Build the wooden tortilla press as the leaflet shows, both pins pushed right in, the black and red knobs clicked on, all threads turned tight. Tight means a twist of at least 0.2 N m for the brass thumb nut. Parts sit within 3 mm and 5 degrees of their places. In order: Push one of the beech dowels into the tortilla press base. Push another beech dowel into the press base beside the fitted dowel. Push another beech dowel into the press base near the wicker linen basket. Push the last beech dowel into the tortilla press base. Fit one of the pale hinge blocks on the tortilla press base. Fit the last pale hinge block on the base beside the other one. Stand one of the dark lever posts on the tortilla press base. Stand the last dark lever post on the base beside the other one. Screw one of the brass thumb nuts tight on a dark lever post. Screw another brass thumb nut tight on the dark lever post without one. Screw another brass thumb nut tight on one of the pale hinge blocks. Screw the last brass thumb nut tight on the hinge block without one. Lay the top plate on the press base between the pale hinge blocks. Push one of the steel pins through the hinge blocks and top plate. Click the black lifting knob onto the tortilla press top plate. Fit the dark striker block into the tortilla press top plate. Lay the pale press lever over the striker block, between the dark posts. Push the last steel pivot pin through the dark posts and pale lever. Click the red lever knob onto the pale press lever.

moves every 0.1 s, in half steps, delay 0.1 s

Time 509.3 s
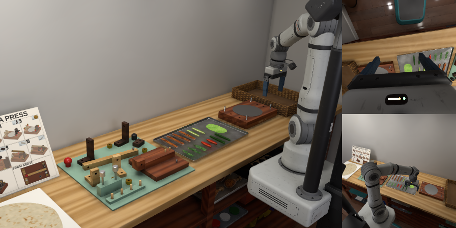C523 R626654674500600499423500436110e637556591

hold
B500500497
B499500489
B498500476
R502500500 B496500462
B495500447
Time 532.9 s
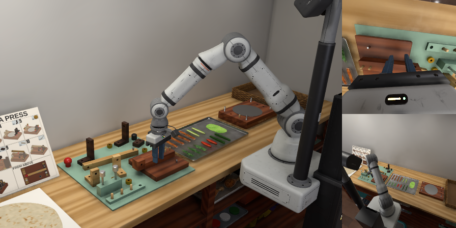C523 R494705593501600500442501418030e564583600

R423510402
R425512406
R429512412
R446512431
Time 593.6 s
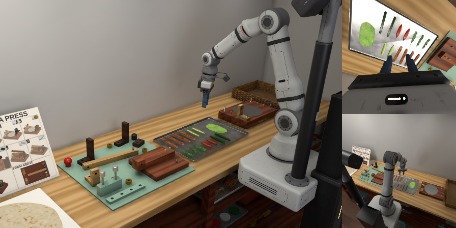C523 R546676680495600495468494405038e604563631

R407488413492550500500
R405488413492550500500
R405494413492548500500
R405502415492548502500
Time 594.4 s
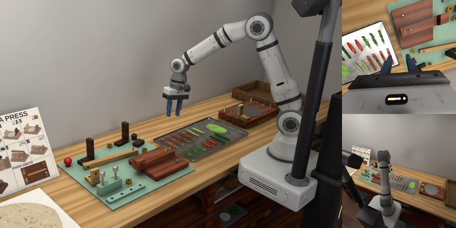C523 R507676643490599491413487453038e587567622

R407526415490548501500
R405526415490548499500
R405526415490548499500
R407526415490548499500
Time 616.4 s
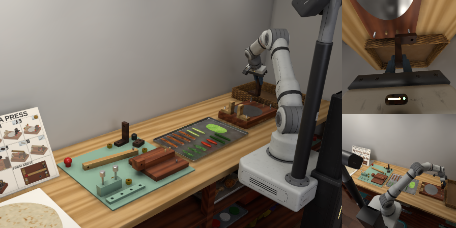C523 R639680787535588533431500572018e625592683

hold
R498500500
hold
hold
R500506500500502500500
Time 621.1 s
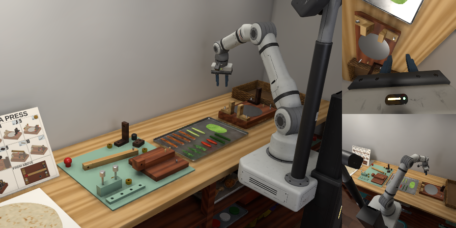C523 R576676756512598516404507526038e604582668

R403504413484470509500
R407502409484470509500
R411502407484470507500
R407506411486470505500
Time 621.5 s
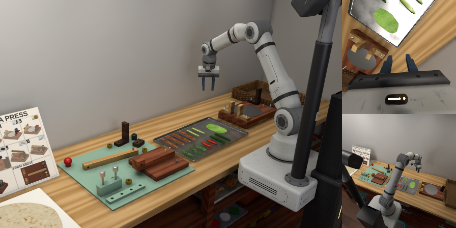C523 R555677737504600506400503503038e597580661

R404508419490472505500
R400512425494474502500
R396514431498474502500
R394514433500474500500
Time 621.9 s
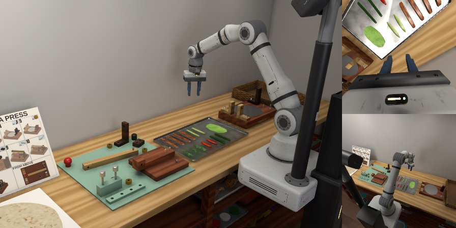C523 R534678719501600500402501482038e588580656

R394516433500474500500
R394516433500474502500
R394516433498474502500
R394514433498474500500
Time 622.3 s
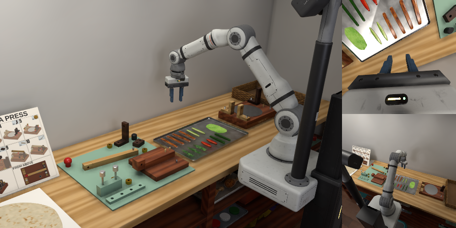C523 R511682705501600500407501463038e576585651

R394516431500474500500
R394516431500474502500
R394514433500474502500
R394514435500474500500
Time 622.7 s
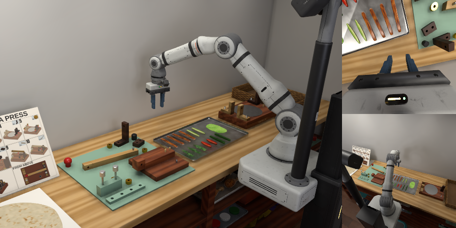C523 R488685690501600500417501445038e563594646

R394516433500474500500
R396516433500474502500
R403516437500474502500
R425516452500480502500
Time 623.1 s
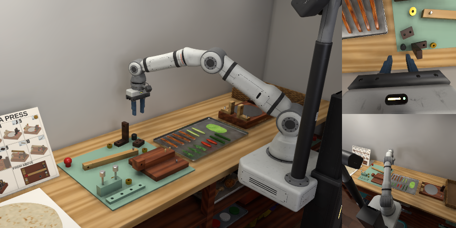C523 R465689675501600500429501430038e548610640

R450514469500488500500
R475508487
R492506496
R500502500498500502500
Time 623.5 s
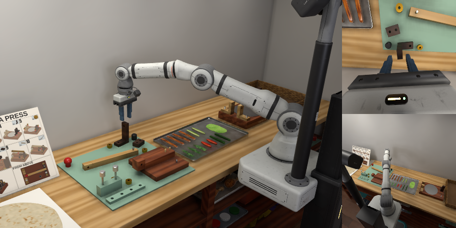C523 R453692668501600500437501423038e540626638

hold
hold
hold
R500512500
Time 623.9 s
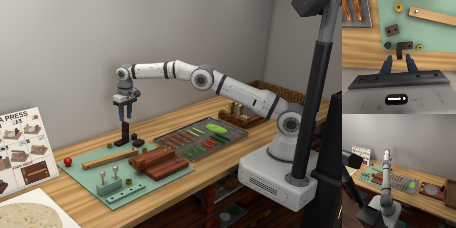C523 R453692668501600499437500423038e540625638

R500526500
R500542498
R500548498
R500544498
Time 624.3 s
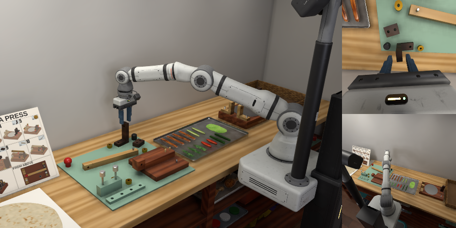C523 R453697668501600499437500423038e540627638

R500534498
R500516500
R500504500
hold
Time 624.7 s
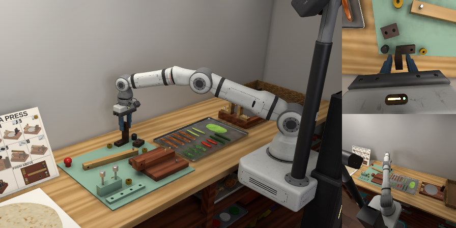C523 R453705667501600499437500423038e539629638

R500500500500502500462
R500498500
hold
hold
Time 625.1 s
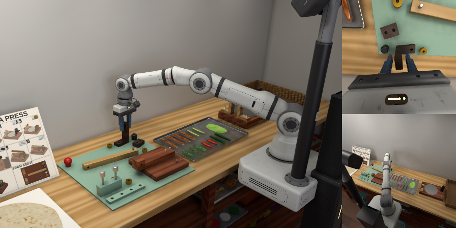C523 R453705667501600499436500423031e539629638

hold
hold
hold
hold
R500480500
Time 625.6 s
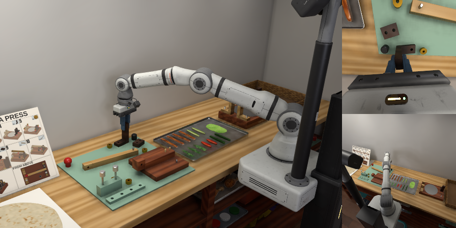C523 R453705667501600499436500423018e539629638

R504458502
R518438509500496502500
R537430520500492500500
R564438537500488500500
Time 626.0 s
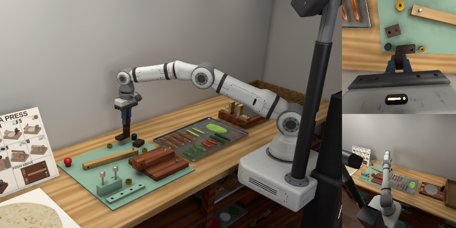C523 R455695669500600499438499422018e541623638

R589456549500484500500
R603466557500480500500
R605468561500480498500
R605472561500480498500
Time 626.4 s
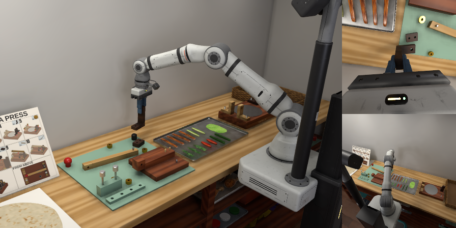C523 R475686680500600499448499414018e553602641

R605472561502480500500
R607470560502480500500
R607468560500480498500
R605470561500480498500
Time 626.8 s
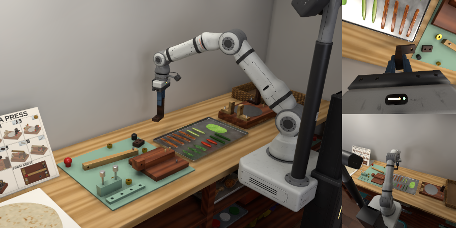C523 R498680693499600500462500408018e568588645

R605472561500480498500
R605470559500480498500
R605470559500480500500
R605472561500480500500
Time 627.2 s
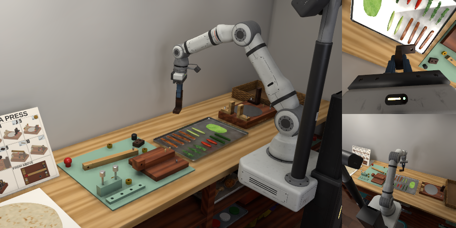C523 R520673706500600499476499403018e582579649

R607472560500478498500
R605474561500478498500
R605476561502480500500
R607486560502480500500
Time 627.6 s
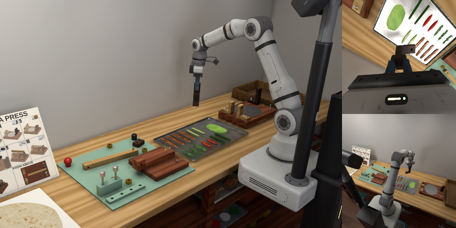C523 R543668720500600499492499400018e594574651

R607496560500480498500
R607504560500480498500
R607508562500480498500
R609508560500478500500
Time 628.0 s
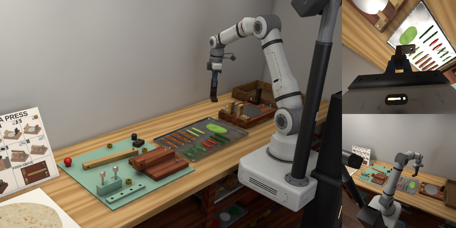C523 R567667733500600499508499400018e604573655

R607510560502478500500
R607510560502480498500
R607510562500480498500
R607510562500480500500
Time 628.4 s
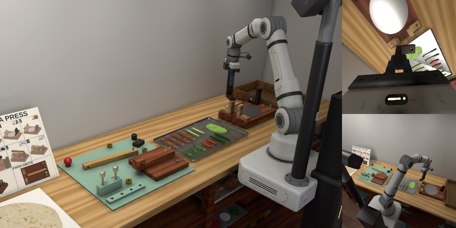C523 R590669746500600500523500403018e613575663

R609510560500480500500
R609508560502478500500
R607508560502478498500
R607510560500480498500
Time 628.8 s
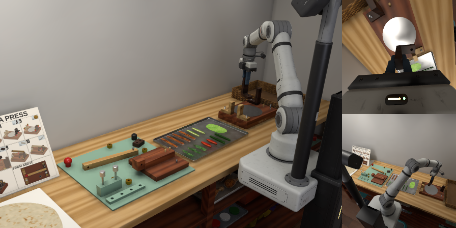C523 R614672760500600500539500408018e622581672

R607510560500480500500
R605512561500478500500
R597516555500476500500
R574530542502474498500
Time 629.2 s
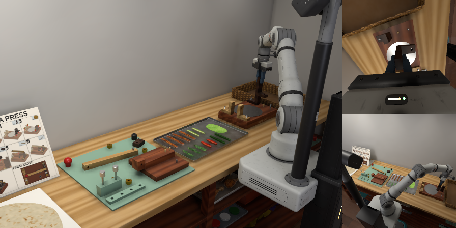C523 R637674773500600499553499415018e632591682

R550542527502472498500
R523540513500478500500
R506534504500486500500
R498522500
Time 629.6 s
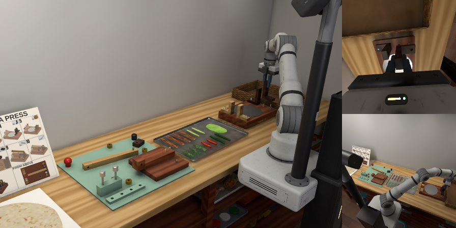C523 R646682778500600499567499426018e638600689

R498510498
hold
hold
hold
R500502500
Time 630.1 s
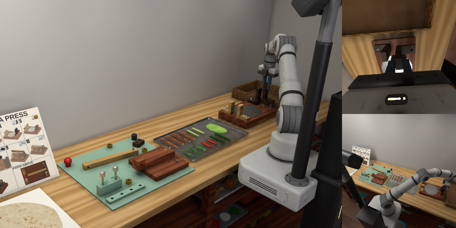C523 R646685778500600499568499427018e638601689

R500504500
R502506500
R502508500
R502512502
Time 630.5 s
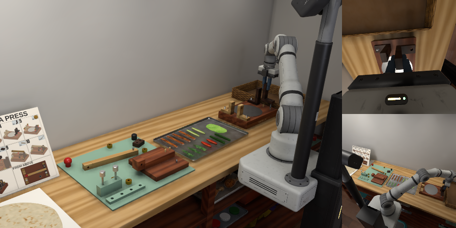C523 R646686778500600499568499427018e638601690

R500516502500500502500
R500516500
R500514498
hold
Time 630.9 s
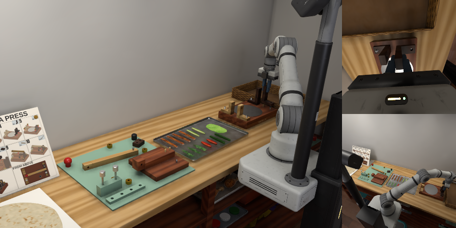C523 R646689779499600499568500427018e638602690

R500502500
hold
hold
R500512500
R500524500
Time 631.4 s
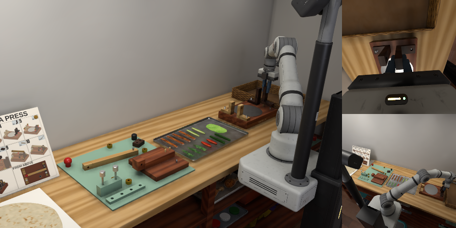C523 R646690779499600500568500427018e638603691

R500528500
R500522500
R500512498
hold
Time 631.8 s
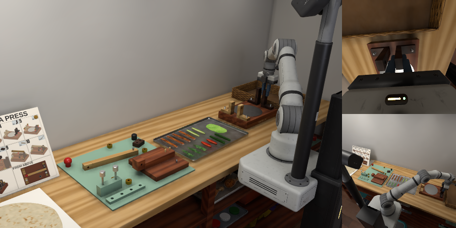C523 R646695779500600499568500427018e639605692

hold
R502502500500500500500
hold
R500502500500500500511
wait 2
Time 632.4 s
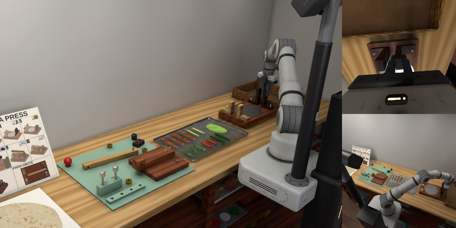C523 R646695779500600500568500427019e638605692

hold
hold
hold
R502478500
R500450498
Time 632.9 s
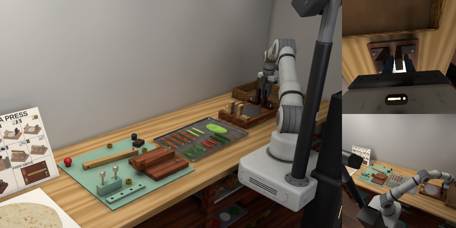C523 R646696779500600500568500427029e638605692

R498418498
R494402494500500500517
R475418479500504500500
R452450460500508500500
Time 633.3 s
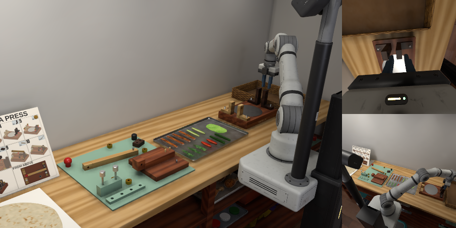C523 R646680778500600500568500427029e638599688

R427486442500510500500
R410510431500512500500
R404522423500514500500
R404522423498514500500
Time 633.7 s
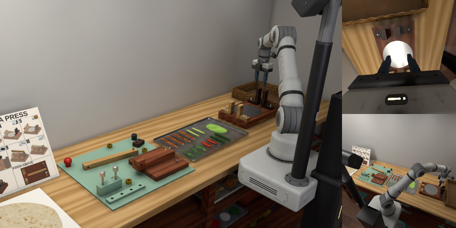C523 R631675767500600500563500422046e631587678

R404522423498514502500
R404524423500514502500
R404524423500514500500
R402522423500514500500
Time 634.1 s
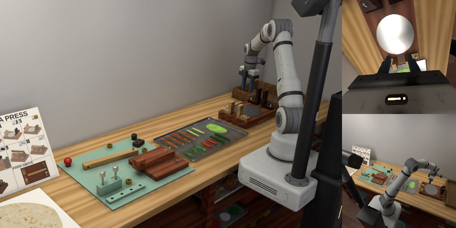C523 R610680750500600500554500416046e622578668

R402522423498514500500
R404524423498514502500
R404524423500514502500
R404524423500514500500
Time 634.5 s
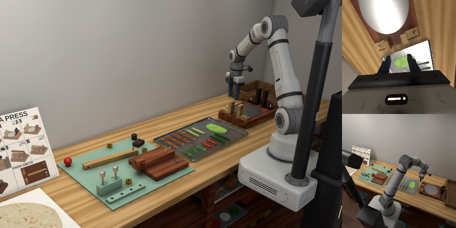C523 R589686733500600500545500411046e613574660

R404522423498514500500
R404522423498514502500
R404522423500514502500
R402524423500514500500
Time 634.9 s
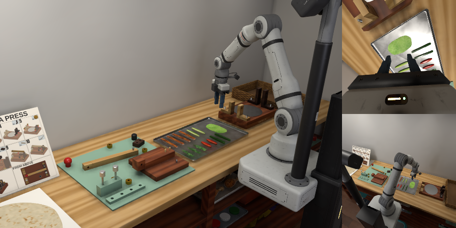C523 R568691716500600500535500406046e603572654

R402524423498514500500
R404524423498514502500
R404522423500514502500
R402522423500514500500
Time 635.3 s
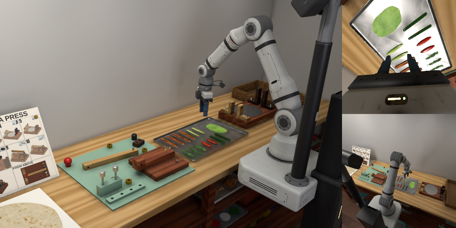C523 R547696699501600500525500403046e592574648

R402524423500514500500
R404524423498514502500
R404522423498514502500
R402522425500514502500
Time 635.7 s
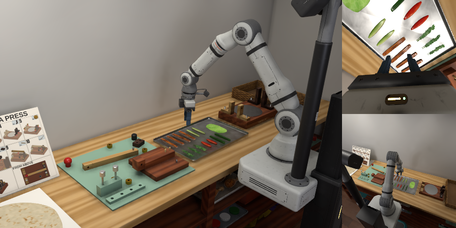C523 R526701682501600500514500401046e580578643

R402524423500514500500
R404524423498514500500
R404522423498514502500
R404522423500514502500
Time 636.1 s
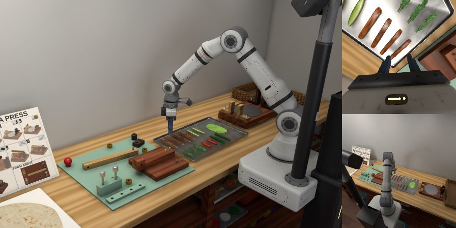C523 R505706665501600500503500400046e567585636

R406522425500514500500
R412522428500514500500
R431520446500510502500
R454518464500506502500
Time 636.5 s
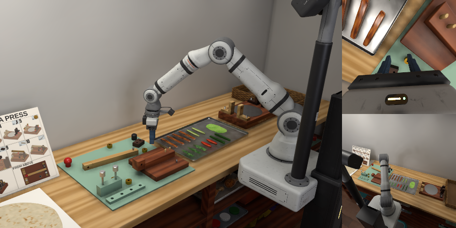C523 R485711649502600500492500400046e554595628

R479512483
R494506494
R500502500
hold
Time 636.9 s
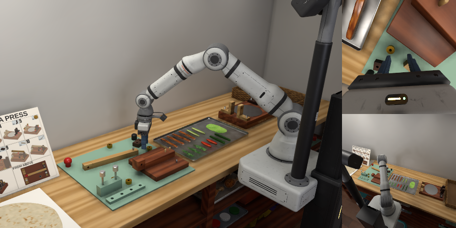C523 R479714644501600500490500401046e550599626

hold
R511496511
R521496523498500500500
R525498527
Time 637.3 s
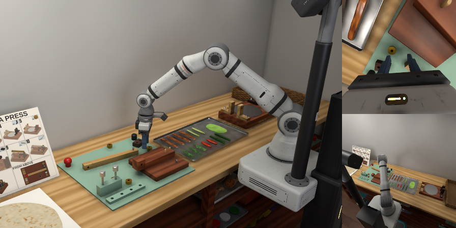C523 R480714645501600500490500401046e551599626

R521500523
R513502513
R504504504
hold
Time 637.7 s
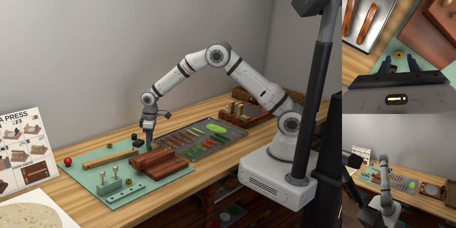C523 R484714649501600499490499401046e553597629

hold
hold
R500510500500500502500
R500522500
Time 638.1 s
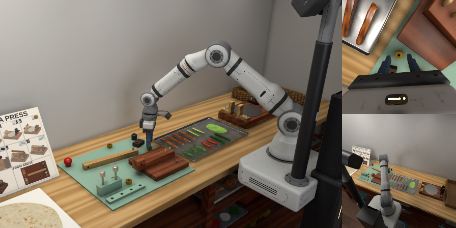C523 R484715649501600499490499401046e553597629

R500528500
R500526500
R500516500
hold
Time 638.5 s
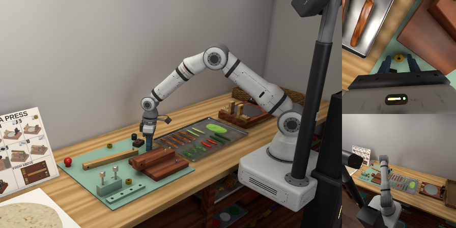C523 R484720649500600499490499401046e551600630

hold
R502498500500502500460
R502500500500502500460
R500500500500500500460
R500500500500500500461
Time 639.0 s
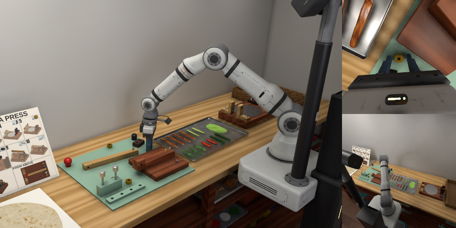C523 R484720649500600499489499401039e551600630

hold
hold
hold
hold
R502486502500498500500
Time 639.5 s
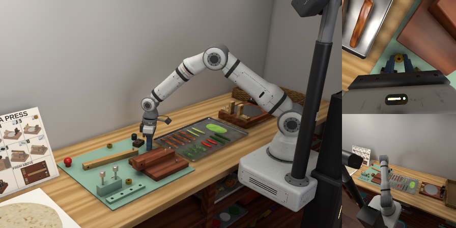C523 R484721649500600499489499401025e551600630

R508472506
R525460523500494500500
R544454544500490500500
R564454567500484500500
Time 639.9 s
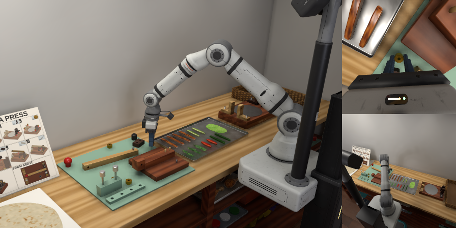C523 R487714653500600499492499400025e554596631

R580460580500480500500
R586464584500478500500
R587462586502478500500
R587462586502480498500
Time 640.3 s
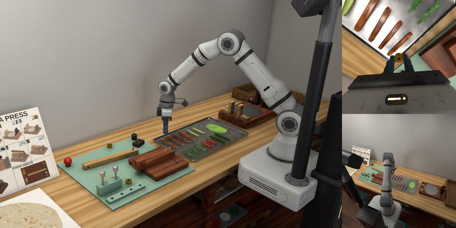C523 R504706670499600499507499400025e566587638

R586462584500480498500
R586464584500478498500
R587464586502478500500
R587464586502480500500
